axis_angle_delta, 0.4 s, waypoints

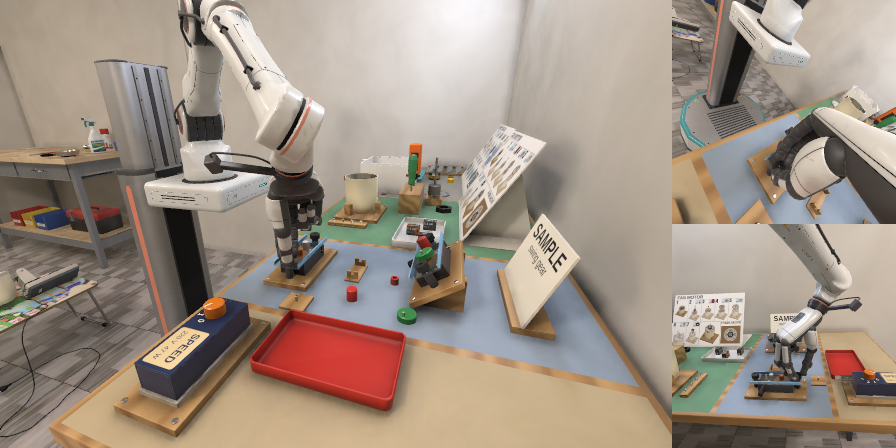R 486 -296 70, -2 -1 -100, -44 90 0, 12, tips 22 48 176, 34 81 178, 8 83 178, -14 60 80, -31 59 72. Base. Camera 774 -805 340, -31 89 -34, 95 32 -3

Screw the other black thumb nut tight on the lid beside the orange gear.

position: 0.2 -0.2 -0.1; rotation: 0.08 -0.42 -0.91 2.4; gripper: 1.4; thumb: 0.0 -0.2 0.0; index: 0.0 0.1 0.0; middle: 0.0 0.1 0.0; ring: 0.0 0.0 0.0; little: 0.0 0.0 0.0
base: 0.0 0.0 0.0
